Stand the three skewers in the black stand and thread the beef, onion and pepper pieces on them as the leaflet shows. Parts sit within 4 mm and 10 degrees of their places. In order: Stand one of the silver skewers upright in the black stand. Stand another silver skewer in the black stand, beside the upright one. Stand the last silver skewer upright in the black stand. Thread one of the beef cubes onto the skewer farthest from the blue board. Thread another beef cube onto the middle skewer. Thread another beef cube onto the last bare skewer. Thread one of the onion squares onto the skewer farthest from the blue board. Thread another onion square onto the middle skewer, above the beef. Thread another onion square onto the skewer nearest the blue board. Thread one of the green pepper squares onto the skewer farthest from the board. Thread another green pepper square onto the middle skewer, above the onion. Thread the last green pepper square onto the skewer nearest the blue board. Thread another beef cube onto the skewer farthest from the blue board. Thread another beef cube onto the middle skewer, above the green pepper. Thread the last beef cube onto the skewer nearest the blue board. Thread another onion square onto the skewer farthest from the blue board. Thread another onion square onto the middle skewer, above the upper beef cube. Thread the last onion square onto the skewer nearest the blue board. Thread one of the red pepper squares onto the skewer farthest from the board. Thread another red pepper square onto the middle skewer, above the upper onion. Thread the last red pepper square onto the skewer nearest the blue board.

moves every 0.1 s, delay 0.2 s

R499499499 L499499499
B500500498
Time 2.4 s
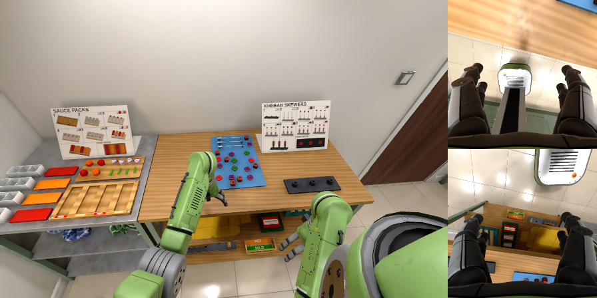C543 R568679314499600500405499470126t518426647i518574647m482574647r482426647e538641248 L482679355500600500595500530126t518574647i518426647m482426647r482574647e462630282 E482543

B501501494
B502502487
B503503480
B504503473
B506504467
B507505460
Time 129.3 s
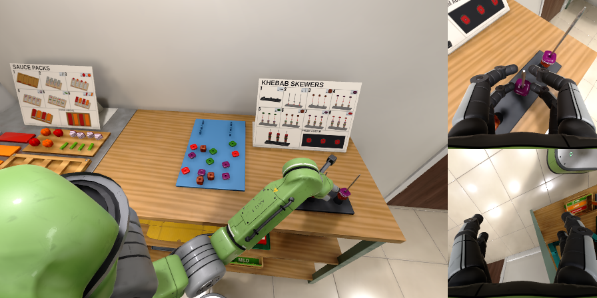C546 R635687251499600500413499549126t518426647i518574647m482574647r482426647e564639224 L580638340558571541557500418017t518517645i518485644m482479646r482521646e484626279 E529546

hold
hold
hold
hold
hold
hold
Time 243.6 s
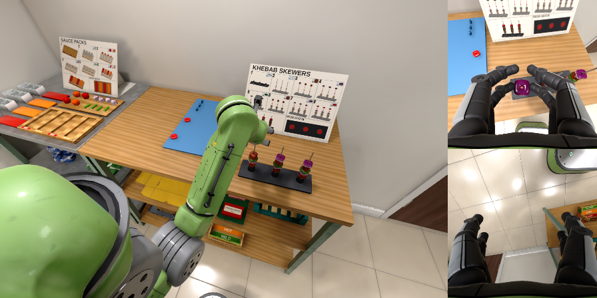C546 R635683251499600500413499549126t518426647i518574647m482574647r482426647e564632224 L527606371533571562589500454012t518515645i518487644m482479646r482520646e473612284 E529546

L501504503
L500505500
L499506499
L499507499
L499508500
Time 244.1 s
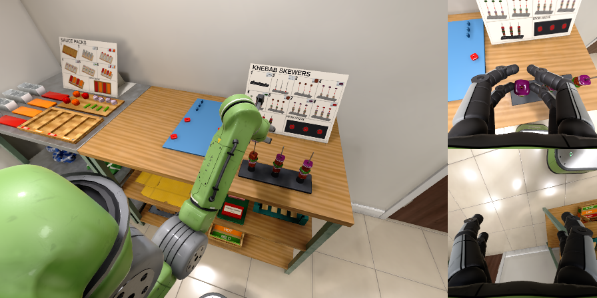C546 R635683251499600500413499549126t518426647i518574647m482574647r482426647e564632224 L528608373533571562589500453012t518515645i518487644m482479646r482520646e474613285 E529546

L499515500
L499523499
L499526498
L499524499
L499519499
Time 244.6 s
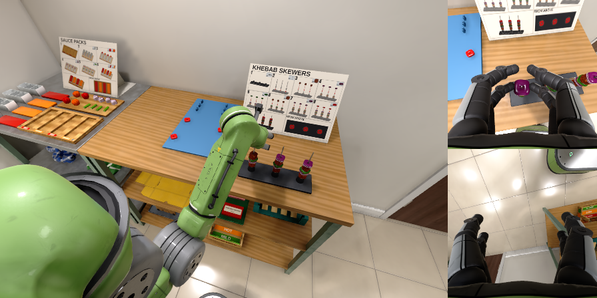C546 R635683251499600500413499549126t518426647i518574647m482574647r482426647e564632223 L528618373533571562589500454012t518515645i518487644m482479646r482520646e472617281 E529546

L499513500
L499508499
L499504499
hold
hold
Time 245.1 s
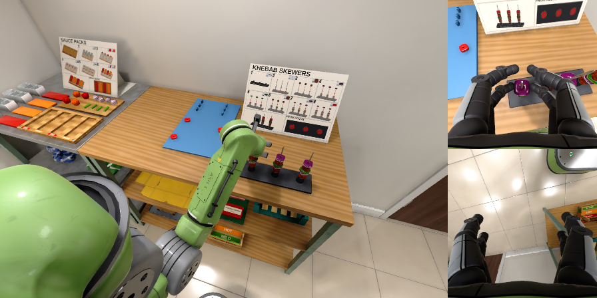C546 R635683251499600500413499549126t518426647i518574647m482574647r482426647e564632223 L528625373533571562589500453012t518515645i518487644m482479646r482520646e471620279 E529546

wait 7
L499500499t500501500m500508498r500493498
Lt500506501i500494501m500502499r500499499
Lt500514501i500485502m500493500r500508500
L499496500t500517501i500481502m500488500r500512500
L499487500t500513501i500485502m500488501r500512501
L498477497
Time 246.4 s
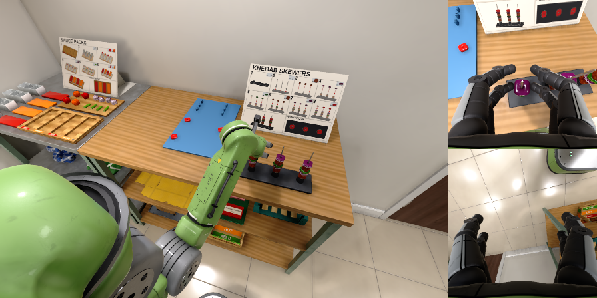C546 R635683251499600500413499549126t518426647i518574647m482574647r482426647e564632224 L528624373533571562589500453036t518527646i518475646m482474646r482526646e471620279 E529546

L492469486m500497500r500503500
L483467479
L472485496500497500500
L465508522500494500500
L465523540500492500500
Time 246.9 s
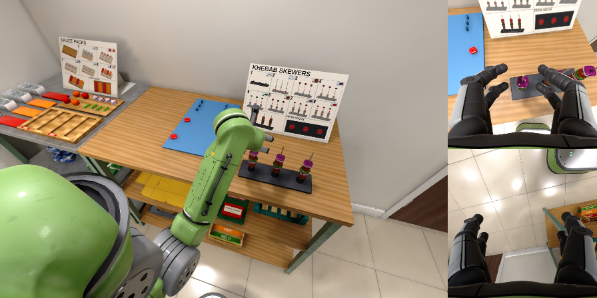C546 R635683252499600500413499549126t518426647i518574647m482574647r482426647e564632224 L522612369532570563589500455050t518533647i518467647m482467647r482533647e469616279 E529546

L470526546500491500500
L474527548500490500500
L476527548501489500500
L478527548501489500500
L480527549501490500500
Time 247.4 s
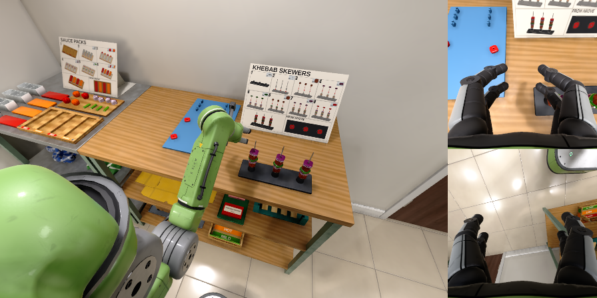C546 R635683251499600500413499549126t518426647i518574647m482574647r482426647e564632223 L507625392522571567595499470050t518533647i518467647m482467646r482533647e469618287 E529546

L482526550501490500500
L483526551501490501500
L486524551501491501500
L489522550502492500500
L493517542502495500500
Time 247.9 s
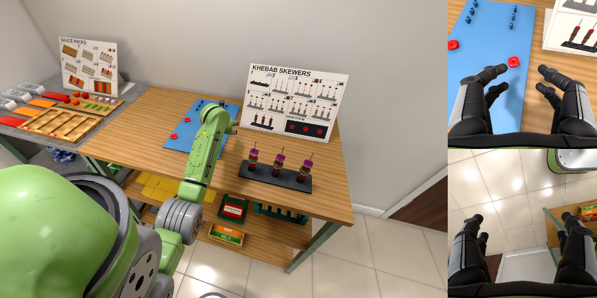C546 R635683251499600500413499549126t518426647i518574647m482574647r482426647e564632223 L498639419509572569599500487050t518533647i518467647m482467646r482533647e472617305 E529546

L496511532501497500500
L499504517
L500500505
hold
L500499499
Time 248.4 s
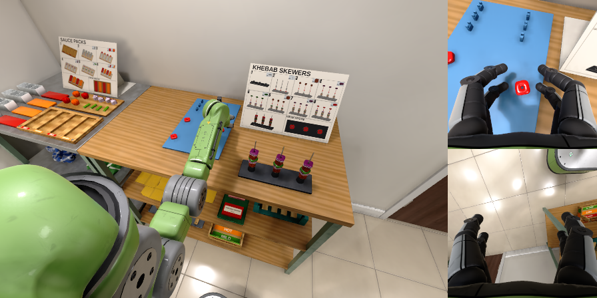C546 R635683251499600500413499549126t518426647i518574647m482574647r482426647e564632223 L496645433506571570600500492050t518533647i518467647m482467646r482533647e474613316 E529546

L500501500t500497500i500503500m500503500r500497500
L500507500t500491500i500509500m500508500r500492500
L499512499t500488500i500512500m500512500r500488500
L499512498t500488500i500513500m500512500r500488500
L499507499t500489500i500512500m500512500r500488500
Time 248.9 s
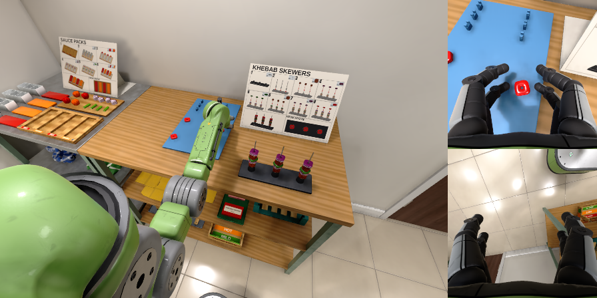C546 R635683251499600500413499549126t518426647i518574647m482574647r482426647e564632223 L496648434506571570600500492036t518526647i518474647m482473647r482527647e474614315 E529546

L500503499t500495500i500506500m500505500r500495500
Lt500499499i500502499m500502499r500498499
Lt500498498i500505497m500507497r500493497
Lt500496498i500506497m500510497r500491497
Lr500491497
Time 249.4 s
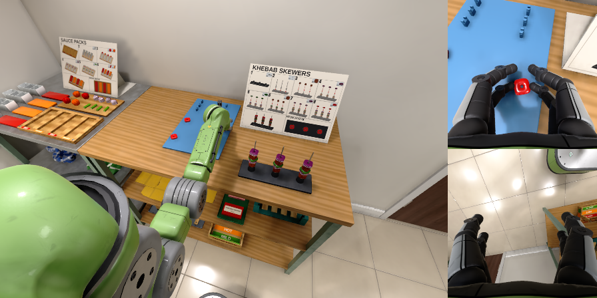C546 R635683251499600500413499549126t518426647i518574647m482574647r482426647e564632223 L496649434506571571600500492016t518517646i518484646m482478647r482521647e474615316 E529546

L499502499500499500500
L499499499
L500494499500500500500
L503485498
L509477496500501500500
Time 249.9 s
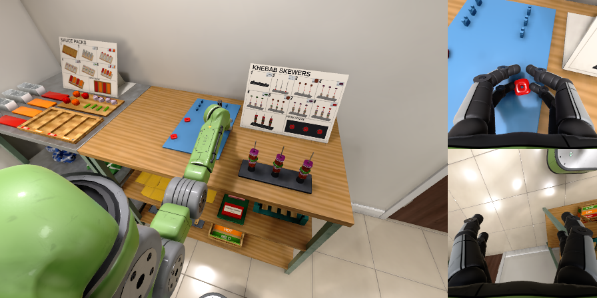C546 R635683251499600500413499549126t518426647i518574647m482574647r482426647e564632223 L496648434505571571600500493008t518513645i518489644m482479647r482521646e474615315 E529546

L521471489500502500500
L532469480500502500500
L538468472500503500500
L539469467500504500500
L539471464500504500500
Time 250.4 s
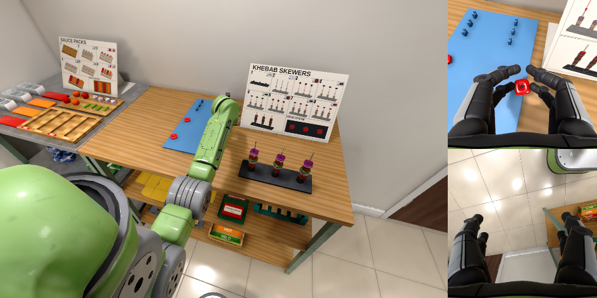C546 R635683251499600500413499549126t518426647i518574647m482574647r482426647e564632223 L508634426507570571599500489008t518513645i518489644m482479647r482521646e478611312 E529546

L538473462499504500500
L537474461499504500500
L536475460499505500500
L536477459499505500500
L536478457500504500500
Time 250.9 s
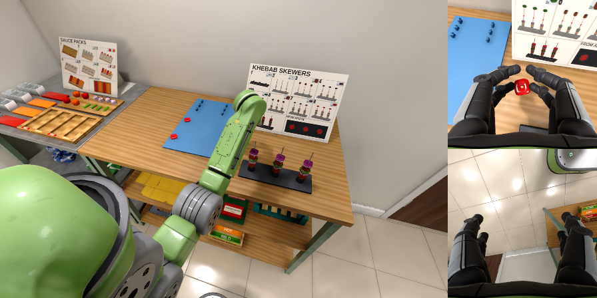C546 R635683251499600500413499549126t518426647i518574647m482574647r482426647e564632223 L528620407513570570598500482008t518513645i518489644m482479647r482521646e484609303 E529546

L535479456500504500500
L535480455499505500500
L534483455499505500500
L534485454499504500500
L534488453499504500500
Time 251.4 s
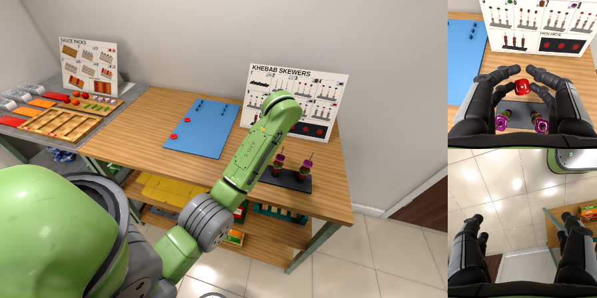C546 R635683251499600500413499549126t518426647i518574647m482574647r482426647e564632223 L547610384518570569596501474008t518513645i518489644m482479647r482521646e489606294 E529546

L533490452499504500500
L532493451500503500500
L530496452500503499500
L524499460
L517500470499501500500
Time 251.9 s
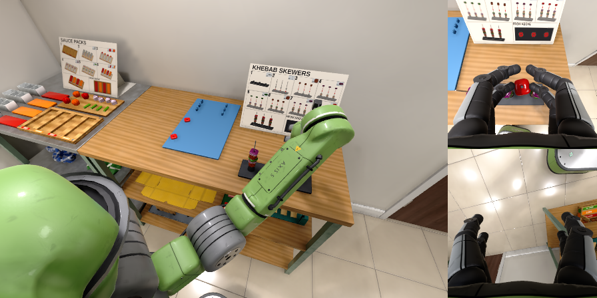C546 R635683251499600500413499549126t518426647i518574647m482574647r482426647e564632224 L565605359523570568595500468008t518513645i518489644m482479647r482521646e495604284 E529546

L508501484
L502500494
hold
hold
hold
hold
